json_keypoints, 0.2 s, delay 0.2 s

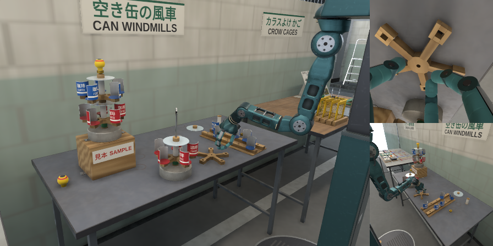R 478 96 70, 18 29 -94, -87 50 -1, 29, tips 0 -50 153, 7 4 153, -8 5 153. Base. Camera -300 1183 643, 66 -68 -32, -72 -70 2
{"arm": {"points": [456.3, 60.8, 182.9, 499.0, 83.9, 70.5, 456.8, 108.2, 70.0], "thumb": [0.0, -50.4, 152.8], "index": [7.3, 4.2, 152.5], "middle": [-7.9, 4.5, 152.8]}, "base": [0.0, 0.0, 0.000]}

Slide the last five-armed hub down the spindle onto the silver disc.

{"arm": {"points": [460.0, 60.9, 181.0, 501.8, 84.2, 68.4, 460.2, 108.1, 68.1], "thumb": [0.0, -50.7, 152.8], "index": [7.2, 3.6, 152.3], "middle": [-6.5, 4.4, 152.3]}, "base": [0.2, 0.0, -0.001]}
